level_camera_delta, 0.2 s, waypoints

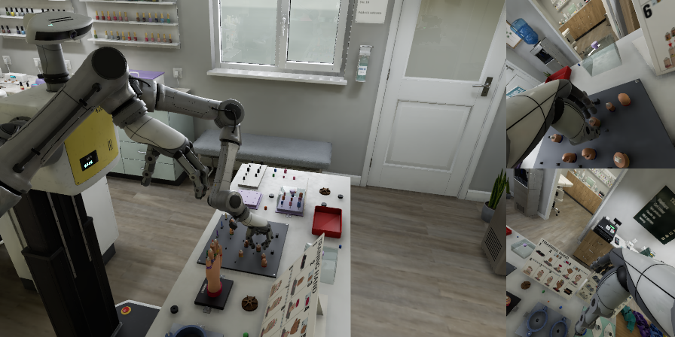R -155 378 609, 0 100 0, 97 0 -24, 104, tips 9 -10 133, 25 112 135, 7 113 135, -11 113 131. L 32 921 1033, 0 100 0, -99 0 -15, 24, tips 15 -30 134, 25 -70 135, 7 -70 135, -11 -43 71. Base. Camera 951, 1 49 87, 100 -1 0

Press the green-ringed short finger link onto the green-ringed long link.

R500500500 L500507499500500500499t500500500i500501500m500499500r500500500 B500500500
